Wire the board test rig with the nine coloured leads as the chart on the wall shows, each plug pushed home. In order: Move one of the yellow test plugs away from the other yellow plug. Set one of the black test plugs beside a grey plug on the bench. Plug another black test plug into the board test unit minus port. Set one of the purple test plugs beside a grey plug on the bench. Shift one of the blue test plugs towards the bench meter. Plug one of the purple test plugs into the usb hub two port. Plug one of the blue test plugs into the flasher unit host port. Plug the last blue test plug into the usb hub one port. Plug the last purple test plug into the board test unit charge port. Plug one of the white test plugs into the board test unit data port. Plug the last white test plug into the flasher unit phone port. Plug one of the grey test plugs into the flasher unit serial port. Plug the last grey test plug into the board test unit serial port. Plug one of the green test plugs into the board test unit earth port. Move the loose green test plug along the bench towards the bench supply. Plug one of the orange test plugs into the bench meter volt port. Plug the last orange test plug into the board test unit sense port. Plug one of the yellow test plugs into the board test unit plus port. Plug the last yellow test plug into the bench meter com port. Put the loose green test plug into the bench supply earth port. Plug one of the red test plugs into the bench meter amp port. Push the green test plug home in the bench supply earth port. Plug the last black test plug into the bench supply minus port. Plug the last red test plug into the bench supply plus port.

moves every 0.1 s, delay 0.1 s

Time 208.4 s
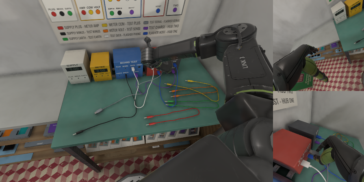C550 R536622397497590544598494518005t516531624i516556625m506545563r490543555l478542551e572548336 L391579257500600500550500413096t515512623i521394624m504394625r487393622l472396602e383553165 E471550

R499499505500500500500
R499499504
R500499503t502520493i504480491
R500499502t502523492i504476489
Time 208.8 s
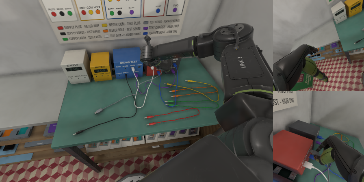C550 R535621399497590544598495517004t515531624i516556625m506545563r490543555l478542551e570549337 L391579257500600500550500413096t515512623i521394624m504394625r487393622l472396602e383553165 E471549

Rt503527489i505473486
Rt504531487i506470484
Rt504534485i506466481
Rt505537483i507464478
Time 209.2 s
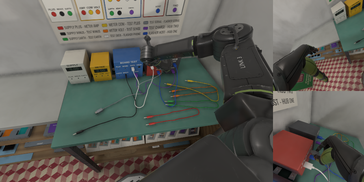C550 R535621400498590544598494517004t515532624i517556625m506545563r490543555l478542551e570549337 L391579257500600500550500413096t515512623i521394624m504394625r487393622l472396602e383553166 E471550

hold
R499499501500503502500t506537482
R498499501500505504500
R499499503500503503500
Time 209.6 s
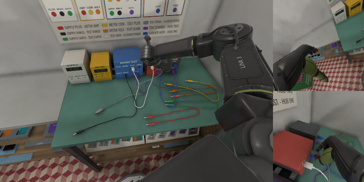C550 R535621400497590544599496515003t515532624i516556625m506545563r490543555l478542551e570549337 L391579257500600500550500413096t515512623i521394624m504394625r487393622l472396602e383553166 E471549

R499499504500501501500
R498499505
R498499505
R498498506
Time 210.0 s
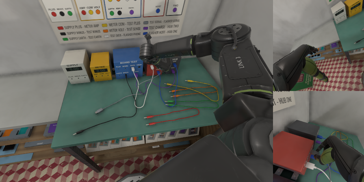C550 R535621401497590544599498512003t515533624i516556625m506545563r490543555l478542551e569549338 L391579257500600500550500413096t515512623i521394624m504394625r487393622l472396602e383553166 E471549

R497498507
R496499508
R496500508
Rt508535483
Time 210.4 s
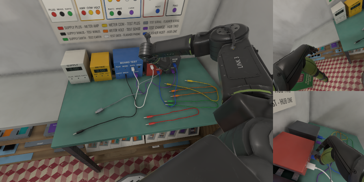C550 R534621402497590543599498511003t513533624i516557626m506545563r490543555l478542551e567549339 L391579258500600500550500413096t515512623i521394624m504394625r487393622l472396602e383553166 E471550

R497501507
hold
hold
R496501507t510534483
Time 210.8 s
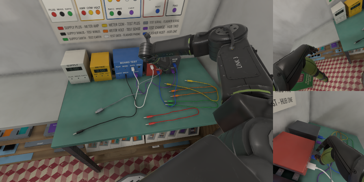C550 R534621402497590543599498511003t512534623i516557626m506545563r490543555l478542551e567549339 L391579258500600500550500413096t515512623i521394624m504394625r487393622l472396602e383553166 E471549

hold
hold
R497500504
R500499502
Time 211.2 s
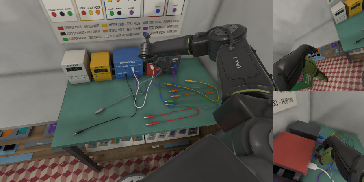C550 R534621403497590544599498511002t514534623i516558626m506545563r490543555l478542551e567550339 L391579258500600500550500413096t515512623i521394624m504394625r487393622l472396602e383553166 E471549

R502500500
R502500500
R501500499
R501500500
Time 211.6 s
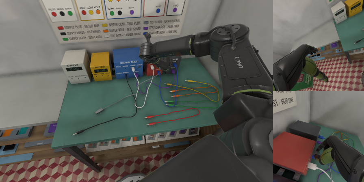C550 R535621402497590544599498512003t515533624i516557626m506545563r490543555l478542551e568549338 L391579257500600500550500413096t515512623i521394624m504394625r487393622l472396602e383553166 E471549

R500500502
hold
hold
R501500502
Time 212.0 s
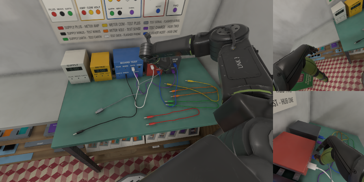C550 R535621402497590544599498512003t515533624i516557626m506545563r490543555l478542551e568549338 L391579257500600500550500413096t515512623i521394624m504394625r487393622l472396602e383553166 E471550

Rt509535483i508463477
Rt507527489i506471485
Rt503510497i502489496
Rt500499500i500501500
Rt500497500i500503500
Rt500496500i499505500
Rt501493500i499510500m500498503r500498504l500499504
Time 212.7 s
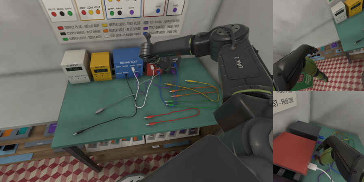C550 R535621402496590544599498512007t514530624i516559626m506545563r490543555l478542551e568549338 L391579257500600500550500413096t515512623i521394624m504394625r487393622l472396602e383553166 E471550

Rm500498505r500499503l500499503
Rt501498501i500505500m500499508r500498507l501498506
R501497498r500499504l500500503
R501492496t500502500m500500503l500500503
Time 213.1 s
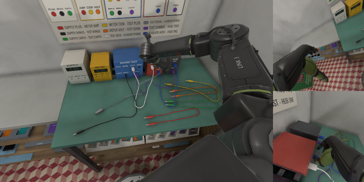C550 R535621402496590544599498512016t515524624i515568626m506543569r490541561l478540555e568549337 L391579257500600500550500413096t515512623i521394624m504394625r487393622l472396602e383553165 E471549

R501486491m500500502r500500502l500500502
R501479480500499501500m500500502r500500502
R499476471499496502500m500500502r500500502
R490484469495488504500m500500502r500500502l501500501
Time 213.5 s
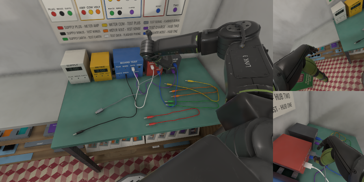C550 R535614396495590544599499513014t515526624i515568626m507543572r490540564l478540558e572547336 L391579257500600500550500413096t515512623i521394624m504394625r487393622l472396602e384553165 E471549

R479494473491480507500m500501502r500500502
R474501479489477509500
R473503483488477508500l500499501
R473504484487477507500
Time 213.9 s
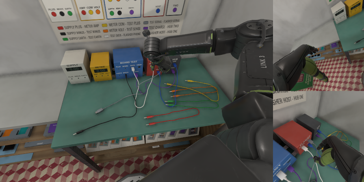C550 R525613385475593527590513541015t515526624i515568626m507544574r490540566l479540559e581544333 L391579257500600500550500413096t515512623i521394624m504394625r487393622l472396602e383553166 E471550

R473504484487477507500e503497498
R472504483488477505500
R471503483489476503500
R469504482491475502500
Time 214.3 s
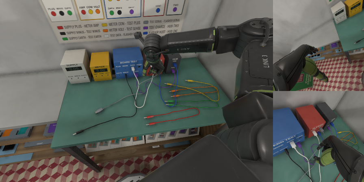C550 R511615376463593498570529566015t515526624i515568626m507544574r490540566l479539560e581543332 L391578257500600500550500413096t515512623i521394624m504394625r487393622l472396602e383553166 E471550

R467505481493474501500
R465505479495473501500
R464505477499473501500
R463504476503474501500e481500507
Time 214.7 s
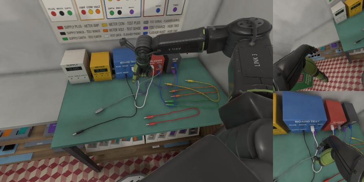C550 R497617367468591475539537584015t515526624i515568626m507544574r490540566l479539560e575544335 L391579257500600500550500413096t515512623i521394624m504394625r487393622l472396602e383553165 E471549

R463504476507475502500e482498506
R464504476510476505500
R466505476511477507500
R468504477511478509500
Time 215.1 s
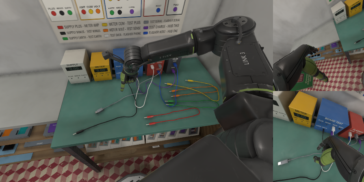C550 R480619356474593474502527596015t515526624i515568626m507544574r490540566l479539560e568544337 L391578257500600500550500413096t515512623i521394624m504394625r487393622l472396602e384553166 E471550

R470505478511478510500
R470505479511478512500
R471506479509479512500
R474512481506480511500
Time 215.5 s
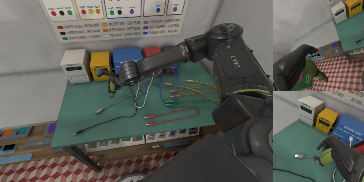C550 R466622346468592479466509593015t515526624i515568626m507544574r490540566l479539560e564549339 L391578257500600500550500413096t515512623i521394624m504394625r487393622l472396602e383553166 E471549

R478518485504483508500
R488518492502491505500
R498515498501497502500e497510500
R502508500
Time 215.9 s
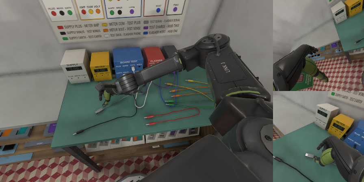C550 R458629341463590477447500585015t515526624i515568626m507544574r490540566l479539560e561557339 L391578257500600500550500413096t515512623i521394624m504394625r487393622l472396602e384553166 E471550

hold
hold
R501499500
R500500499
R498506497500497500500
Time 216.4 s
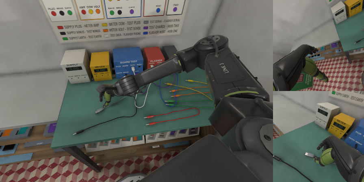C550 R458631341463590477447500585015t515526624i515568626m507544574r490540566l479539560e560558339 L391578257500600500550500413096t515512623i521394624m504394625r487393622l472396602e383553166 E471550

R495513494500495500500
R494516493500495500500
R495515494500495501500
R497512497
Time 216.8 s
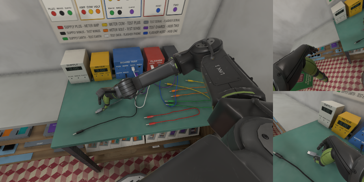C550 R456636339465590474442500581015t515526624i515568626m507544574r490540566l479539560e557561339 L391578257500600500550500413096t515512623i521394624m504394625r487393622l472396602e383553166 E471550

R499509498500499500500
R500506499
R501505499
R502504499
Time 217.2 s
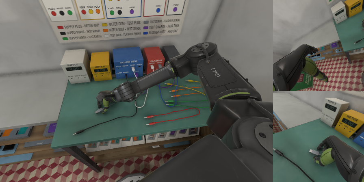C550 R454640338465590473439500579015t515526624i515568626m507544574r490540566l479539560e556564339 L391578257500600500550500413096t515512623i521394624m504394625r487393622l472396602e383553166 E471549

hold
Ri499499500
hold
Rt500504501i500494500
hold
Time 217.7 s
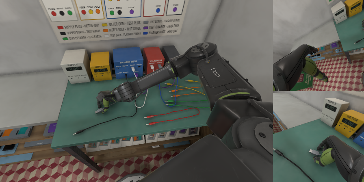C550 R454640338465590473439500579015t515526624i515568626m507544574r490540566l479539560e556564340 L391578257500600500550500413096t515512623i521394624m504394625r487393622l472396602e383553166 E471549

Ri500493499
Rt499506500i500493500
Rt499507499
Rt499508499i501495500
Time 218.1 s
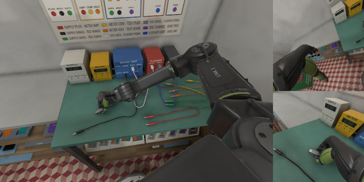C550 R454640338465590473439500579009t516528625i515560626m507544574r490540566l479539560e555564340 L391578257500600500550500413096t515512623i521394624m504394625r487393622l472396602e383553166 E471550

Rt499509499i501493500
Rt499510497i501491497
Rt501524491i504478490m500500497r500500498l500501498
Rt503537483i507466480r500500497l501500497
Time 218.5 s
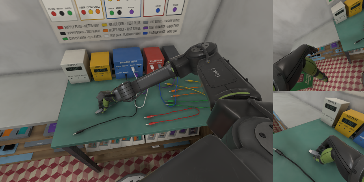C550 R454640338465590473439500579006t516529625i516556626m507544574r490540566l479539560e556564340 L391578257500600500550500413096t515512623i521394624m504394625r487393622l472396602e383553166 E471550

R500503500t504542479i508465478m500500497
R500499500t504541480m500500497r500500497l501501497
R502492501500502500500m500500497r500500497l501500497
R511478506499509498500t503537483i507467481m500500497
